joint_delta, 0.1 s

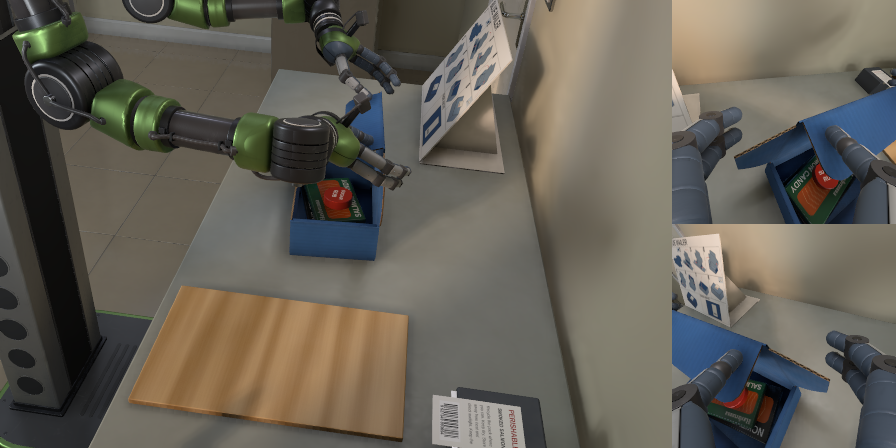R joints 13 12 81 73 -96 28, 635 -143 224, 66 57 -49, 59 -80 -13, 84, tips 0 -51 146, 12 50 147, -12 50 147. L joints 8 2 94 72 -82 35, 610 117 224, 75 -44 -49, -43 -89 14, 84, tips 0 51 145, 12 -49 147, -12 -50 147. Torso joints 817. Base. Camera 642 -1070 757, -6 81 -59, 99 13 7

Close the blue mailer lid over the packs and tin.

R510530434539462472501t500500500i500500500m500500500 L518522450555458466501t500500500i500499500m500500500 B500500500
